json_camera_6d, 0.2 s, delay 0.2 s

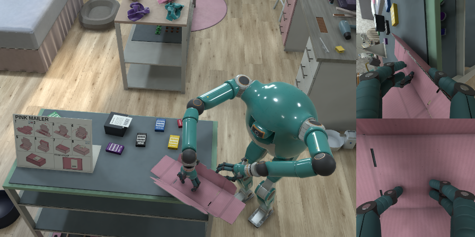R 53 343 1871, 1 69 72, 82 41 -40, 49, tips 0 -33 145, 12 33 147, -12 34 147. L 222 282 1846, -78 19 60, 53 70 48, 45, tips 0 34 146, 12 -28 147, -12 -28 146. Base. Camera 2467, 0 -68 -73
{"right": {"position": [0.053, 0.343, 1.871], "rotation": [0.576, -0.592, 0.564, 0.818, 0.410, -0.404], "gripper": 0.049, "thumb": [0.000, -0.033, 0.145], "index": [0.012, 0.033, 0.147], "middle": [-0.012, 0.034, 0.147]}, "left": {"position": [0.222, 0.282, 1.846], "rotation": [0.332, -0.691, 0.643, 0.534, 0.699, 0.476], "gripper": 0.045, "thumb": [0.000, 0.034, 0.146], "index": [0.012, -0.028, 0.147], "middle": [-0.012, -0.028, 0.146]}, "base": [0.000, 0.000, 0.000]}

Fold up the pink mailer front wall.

{"right": {"position": [0.054, 0.348, 1.881], "rotation": [0.574, -0.598, 0.559, 0.819, 0.405, -0.407], "gripper": 0.052, "thumb": [0.000, -0.036, 0.146], "index": [0.012, 0.033, 0.147], "middle": [-0.012, 0.033, 0.147]}, "left": {"position": [0.188, 0.319, 1.815], "rotation": [0.331, -0.688, 0.645, 0.533, 0.701, 0.474], "gripper": 0.035, "thumb": [0.000, 0.024, 0.145], "index": [0.012, -0.028, 0.146], "middle": [-0.012, -0.027, 0.146]}, "base": [0.000, 0.000, 0.000]}
